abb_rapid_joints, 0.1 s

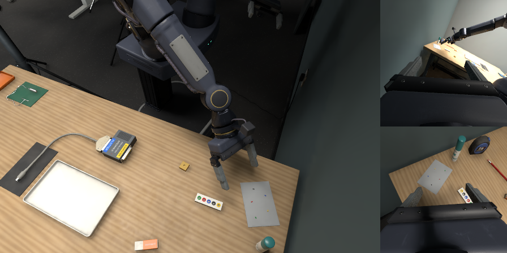R joints 28 36 7 92 89 -18 63, 606 -464 97, 60 -30 -74, -27 -95 17, 110. L joints 21 27 -3 133 87 69 31, 394 98 198, 43 -90 -7, -84 -43 33, 110. Torso joints 470. Camera 650 -744 695, -34 45 -82, 82 58 -2
T_ROB_R: MoveAbsJ [27.9,35.7,6.9,91.5,88.8,-18.1,62.9], vmax, fine, tool0;
T_ROB_R: g_MoveTo 110.0;
T_ROB_L: MoveAbsJ [20.6,26.7,-2.9,133.4,86.6,69.2,31.2], vmax, fine, tool0;
T_ROB_L: g_MoveTo 110.0;
Set_torso [470.0];

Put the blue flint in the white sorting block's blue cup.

T_ROB_R: MoveAbsJ [29.8,39.7,12.1,89.8,93.9,-21.7,63.3], vmax, fine, tool0;
